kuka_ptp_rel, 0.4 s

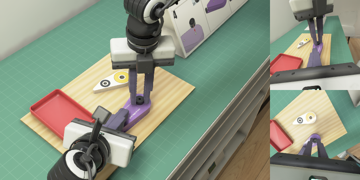R joints 109 43 -110 102 -78 80 -56, 460 -203 44, 0 0 -100, -93 -38 0, 20. L joints 74 21 -88 81 -52 39 -63, 485 -142 42, -6 -88 -47, -100 7 -1, 0. Torso joints 302. Base. Camera 346 326 652, 16 -66 -73, -97 -26 3

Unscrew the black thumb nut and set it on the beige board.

R: PTP_REL {A1 -1.54, A2 0.54, A3 2.29, A4 -0.14, A5 -0.78, A6 1.17, A7 -47.89}
R: GRIP(0.3)
L: PTP_REL {A1 0.17, A2 -0.01, A3 0.00, A4 0.03, A5 0.03, A6 0.06, A7 0.16}
L: GRIP(0.1)
SET_torso({t1 -1.5})
